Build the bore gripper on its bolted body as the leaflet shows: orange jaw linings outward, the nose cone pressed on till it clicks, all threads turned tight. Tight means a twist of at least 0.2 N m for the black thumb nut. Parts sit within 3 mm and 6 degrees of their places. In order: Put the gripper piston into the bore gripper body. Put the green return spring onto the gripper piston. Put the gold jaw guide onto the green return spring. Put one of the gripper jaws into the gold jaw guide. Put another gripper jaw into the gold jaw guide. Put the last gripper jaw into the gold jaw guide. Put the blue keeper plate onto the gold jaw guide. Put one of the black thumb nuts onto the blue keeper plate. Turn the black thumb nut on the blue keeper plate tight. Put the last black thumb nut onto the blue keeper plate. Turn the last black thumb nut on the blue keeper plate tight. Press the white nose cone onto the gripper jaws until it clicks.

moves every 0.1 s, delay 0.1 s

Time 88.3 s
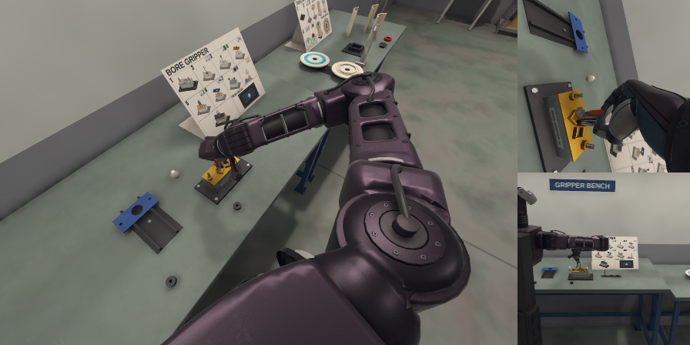C556 R468623346503591541401498513003t515527590i515548593m505538554r491535548l482534544e553562335

R501504502
hold
hold
hold
hold
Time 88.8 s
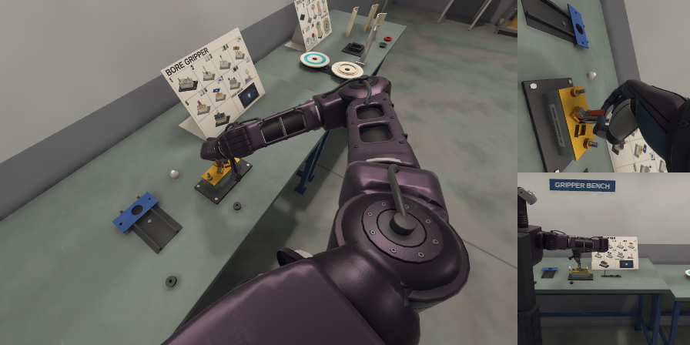C556 R468625348504591541401498514003t515527590i515547592m505538554r491535548l482534544e553564335

hold
R500499503499500501500
R500499507499499502500
R500500506
R500501501500500501500
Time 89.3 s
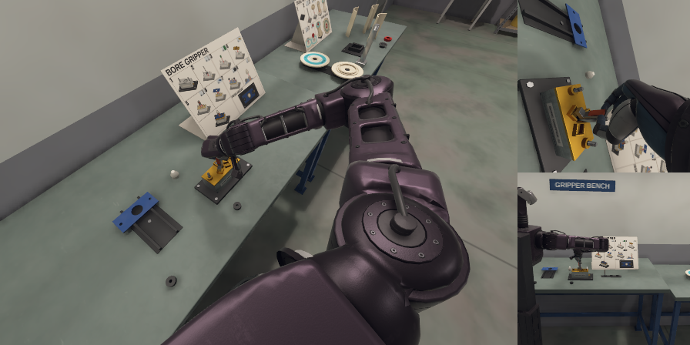C556 R468625350502592540401496514003t515527590i515547592m505538554r491535548l482534544e553564335

R499503499
R499504499
R499505499
R500505498
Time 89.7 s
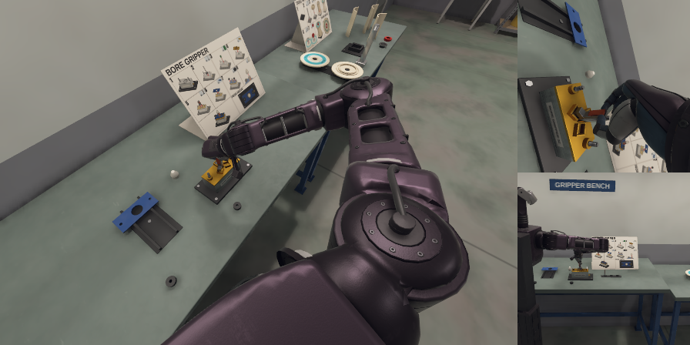C556 R468626350501592540401495514003t515527590i515547592m505538554r491535548l482534544e553565335

hold
hold
hold
R499501499500498500500t501508497i502492495r500500501
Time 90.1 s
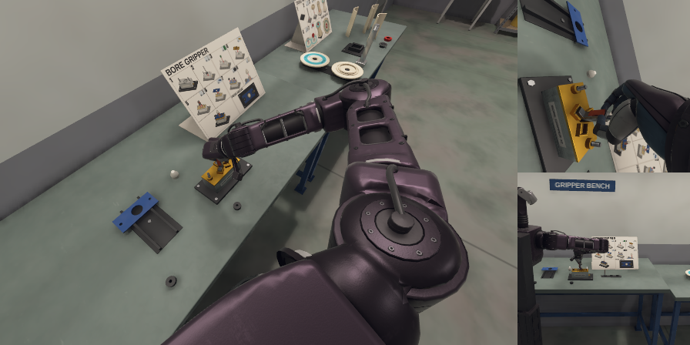C556 R468628350501592540401495514003t515527590i515547592m505538554r491535548l482534544e553565334

R499503499500497500500t501514493i503487491
R500503499t502517491i503484489r500501500
R500502499t501513494i502488492
Rt501504498i501495498r500500499
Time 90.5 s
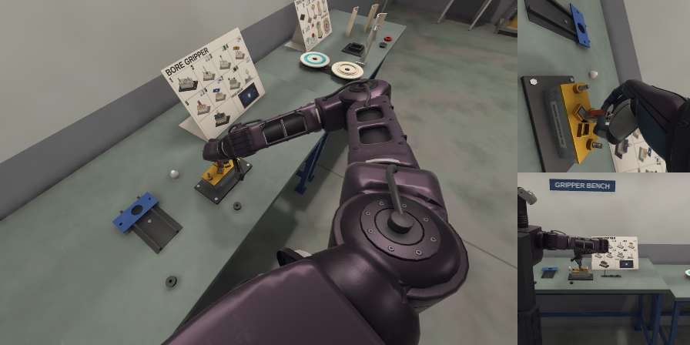C556 R468629350500592540401495511003t514527590i516547592m505538554r492536549l482534544e553566334

Rt500499500i500501500r500499500
Rt500496500i500503500
Rt500494501i500505500
Rt499493500i499510499m500499504r500500502l500499503
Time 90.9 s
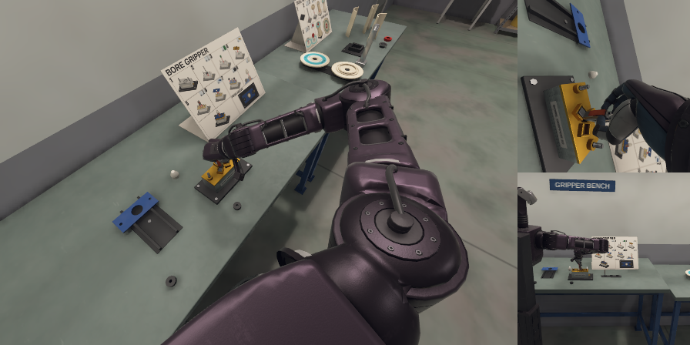C556 R468629350500592540401495511006t514525590i516549592m505538554r492535548l482534544e553566334

Rt500497500i499507499m500500505r500500503
Rt500501500i499504500m500500505r500499503
Rm500500504r500500502
Rm500499503r500500502l500500501
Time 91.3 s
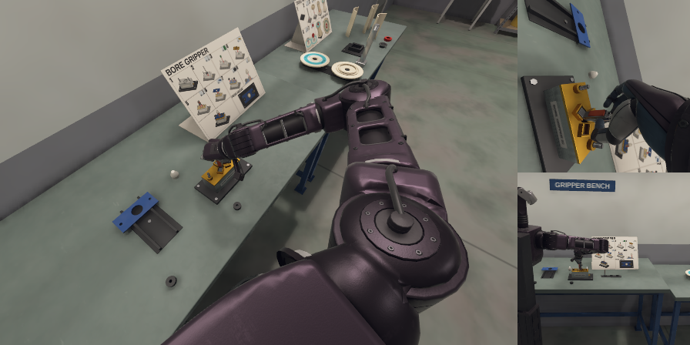C556 R468629350500592540401495511014t514521590i515557591m505537559r492534552l482533547e553566334

Rm500499503l500500501
Rr500500502l500500501
Rm499500502l500500501
R500498499t500498500i500501500r500500502l500500501
R500486499l500500501
R500473501
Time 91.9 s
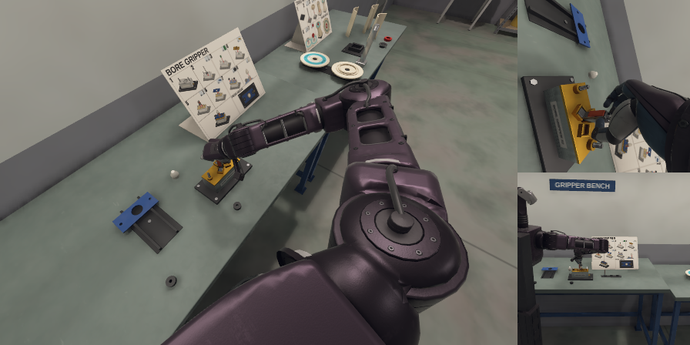C556 R468628350500592540401496511013t514521590i515558592m505536563r492534555l481533548e553566334

R504471508498502500500r500499501l501500501
R509478517496504500500m500500499e509481499
R517489531493509500500
R523498542490513501500
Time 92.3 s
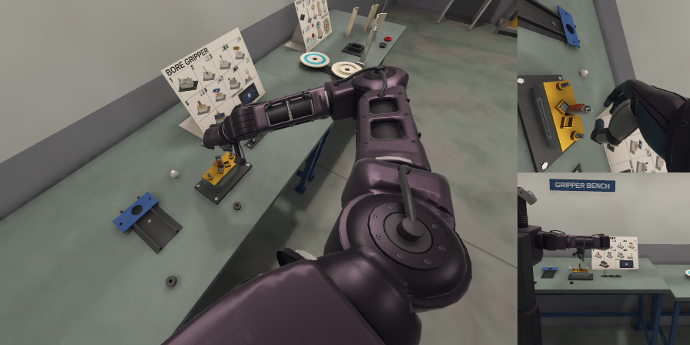C556 R471618355502593536401496516015t514520591i515558592m505536563r492534556l482533549e556559334

R525506546488515502500m501500500l500499501
R525510547488516502500
R525514546488516503500
R524518544489516504500
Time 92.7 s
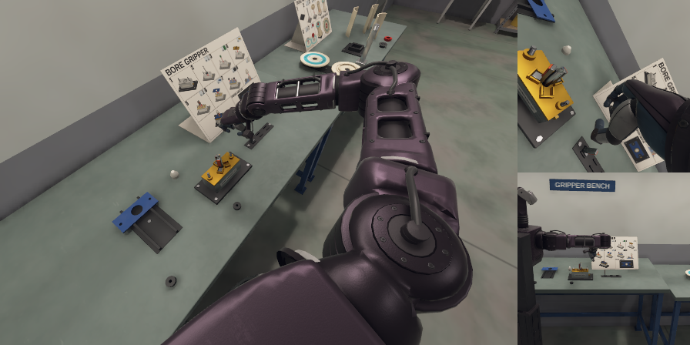C556 R481621374505598518407498538015t514520591i515558592m505536563r492534556l482532550e559557333

R524522542489516504500
R522526539490515504500
R516527527493510504500
R510526516497506502500
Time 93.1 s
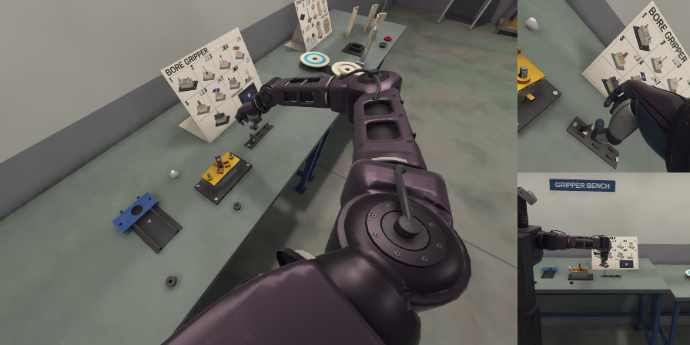C556 R491631391501600502418500557015t514520591i515558592m506536563r492534556l482532550e555561334

R504516506
R501506500500501500500
hold
R499499498
